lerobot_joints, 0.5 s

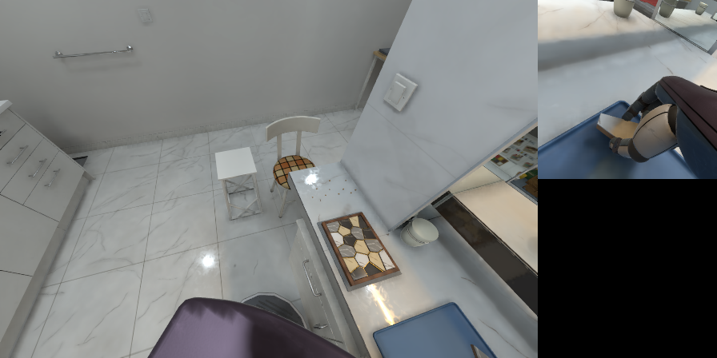R joints -18 29 64 59 8 -40 65, 99 -703 43, 33 -18 -93, -44 -90 2, 12, tips 12 23 104, 13 57 105, 5 37 58, -8 34 51, -18 33 46. Torso joints 862. Base. Camera 118 26 727, 57 25 -78, 41 -91 0
{"j1.pos": -18.0, "j2.pos": 29.0, "j3.pos": 64.5, "j4.pos": 59.3, "j5.pos": 7.9, "j6.pos": -39.9, "j7.pos": 64.6, "grip.pos": 14, "thumb_x.pos": 12.4, "thumb_y.pos": 22.7, "thumb_z.pos": 104.4, "index_x.pos": 12.9, "index_y.pos": 57.4, "index_z.pos": 104.9, "middle_x.pos": 5.3, "middle_y.pos": 36.6, "middle_z.pos": 57.5, "ring_x.pos": -8.0, "ring_y.pos": 33.5, "ring_z.pos": 51.1, "little_x.pos": -17.7, "little_y.pos": 32.8, "little_z.pos": 46.4, "t1.pos": 862.0, "forward.pos": 0.0, "left.pos": 0.0, "turn_left.pos": 0.0}

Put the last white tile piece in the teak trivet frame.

{"j1.pos": -18.4, "j2.pos": 17.2, "j3.pos": 57.9, "j4.pos": 87.2, "j5.pos": 2.5, "j6.pos": -53.2, "j7.pos": 66.6, "grip.pos": 0, "thumb_x.pos": 13.3, "thumb_y.pos": 29.5, "thumb_z.pos": 102.8, "index_x.pos": 13.8, "index_y.pos": 50.7, "index_z.pos": 103.3, "middle_x.pos": 5.3, "middle_y.pos": 36.6, "middle_z.pos": 54.9, "ring_x.pos": -8.0, "ring_y.pos": 34.0, "ring_z.pos": 49.5, "little_x.pos": -17.7, "little_y.pos": 33.8, "little_z.pos": 44.2, "t1.pos": 862.9, "forward.pos": 0.0, "left.pos": 0.0, "turn_left.pos": 0.0}
